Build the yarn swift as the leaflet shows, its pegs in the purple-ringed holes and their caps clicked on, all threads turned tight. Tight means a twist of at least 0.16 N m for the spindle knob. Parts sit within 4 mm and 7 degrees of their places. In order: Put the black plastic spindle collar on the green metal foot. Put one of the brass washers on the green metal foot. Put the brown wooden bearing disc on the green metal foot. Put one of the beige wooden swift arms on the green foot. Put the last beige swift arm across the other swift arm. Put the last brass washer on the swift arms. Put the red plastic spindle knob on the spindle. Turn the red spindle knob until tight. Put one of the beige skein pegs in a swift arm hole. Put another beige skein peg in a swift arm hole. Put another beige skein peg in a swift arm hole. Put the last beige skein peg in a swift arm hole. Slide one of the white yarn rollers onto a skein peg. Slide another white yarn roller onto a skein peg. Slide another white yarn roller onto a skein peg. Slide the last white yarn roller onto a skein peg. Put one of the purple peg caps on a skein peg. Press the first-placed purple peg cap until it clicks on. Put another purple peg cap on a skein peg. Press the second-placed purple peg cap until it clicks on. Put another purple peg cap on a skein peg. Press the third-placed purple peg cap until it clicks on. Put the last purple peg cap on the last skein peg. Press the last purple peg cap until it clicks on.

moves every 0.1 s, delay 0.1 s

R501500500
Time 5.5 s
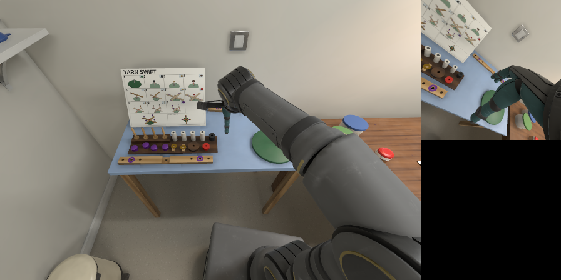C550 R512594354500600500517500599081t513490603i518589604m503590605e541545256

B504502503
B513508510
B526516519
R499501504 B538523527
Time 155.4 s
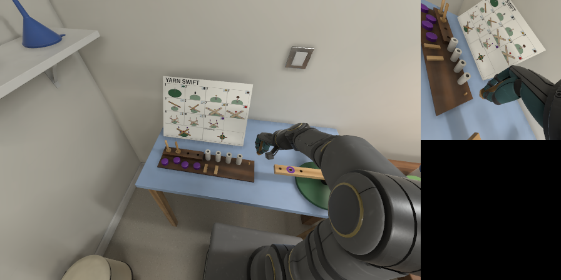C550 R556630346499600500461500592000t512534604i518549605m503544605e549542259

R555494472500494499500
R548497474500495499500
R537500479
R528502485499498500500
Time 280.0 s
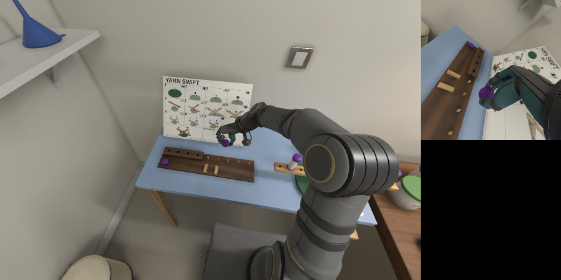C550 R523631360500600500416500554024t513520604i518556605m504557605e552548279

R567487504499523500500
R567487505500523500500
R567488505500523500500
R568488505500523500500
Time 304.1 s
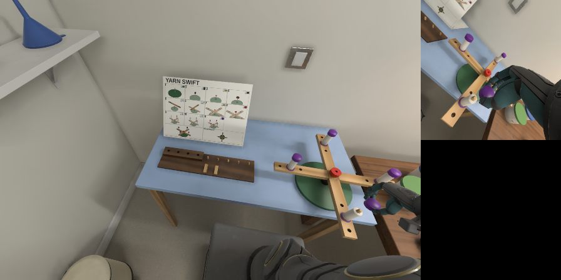C549 R612614292500600500516500599024t513521604i518557606m503558605e540544243

R499526499504500503500
R499525500
R500520501
R500515501
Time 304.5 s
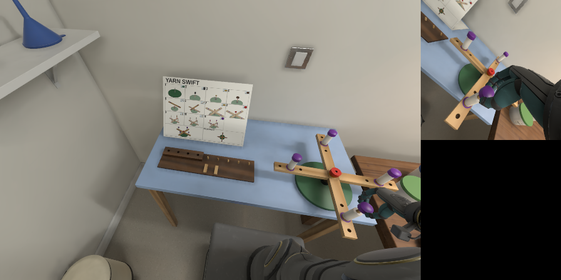C549 R611621291497600504516496599024t513521604i518557606m503558605e543544245

R502509500
R504504500t500510498m501497500
hold
hold
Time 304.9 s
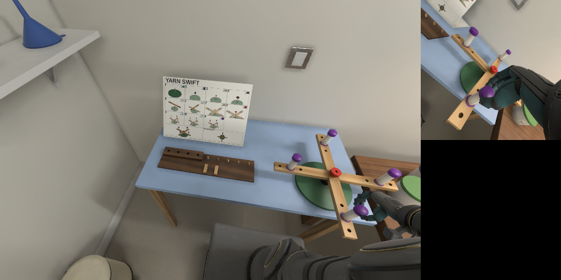C549 R612625291497600504516496599024t513521604i518557606m503558605e545543247

hold
hold
Rt501506499i499496499m500499499
Rt501500500i500500501m499500500
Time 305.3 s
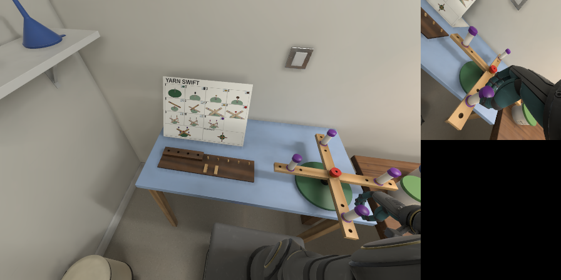C549 R612625291497600504516496599025t512521605i518557606m504558605e545543247

Rt500499500i500501500m500501500
Rt500498500i500501500m500502500
Rt500498500i500502499m501503500
Rt500497500i500503500m500503500
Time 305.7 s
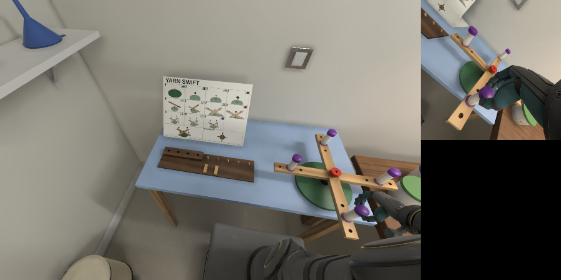C549 R612625291497600504516496599029t512518605i518559606m503560605e545543247

Rt500496500i500506500m500504500
Ri500504500
hold
hold
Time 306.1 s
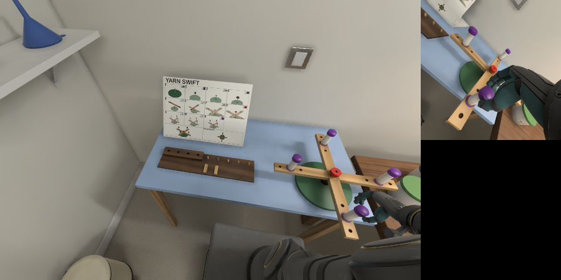C549 R612625291497600504516496599037t512514605i518564606m504564605e545543247

R501498501i499500500
R501494500
R501490500
R500486500
R500487501
